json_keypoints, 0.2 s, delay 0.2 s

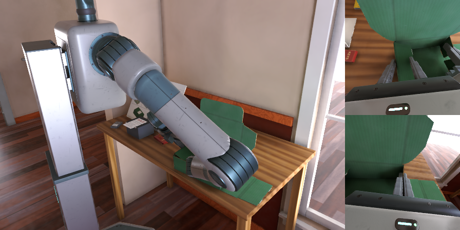R 510 -279 49, 90 16 -41, 18 -98 1, 2. L 395 -91 77, 59 6 -81, 28 -95 14, 50. Base. Camera -184 -1005 729, 44 80 -41, 87 -50 -4
{"right": {"points": [402.8, -298.6, 99.0, 508.3, -268.1, 49.3, 512.3, -289.8, 49.5]}, "left": {"points": [324.7, -97.4, 173.4, 405.3, -124.1, 81.6, 385.2, -57.4, 71.6]}, "base": [0.0, 0.0, 0.000]}

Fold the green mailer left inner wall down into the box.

{"right": {"points": [403.6, -299.4, 97.3, 509.3, -269.4, 48.0, 513.0, -289.0, 48.1]}, "left": {"points": [333.5, -81.1, 239.0, 395.3, -109.4, 134.1, 373.9, -43.2, 126.9]}, "base": [0.0, -0.2, 0.000]}
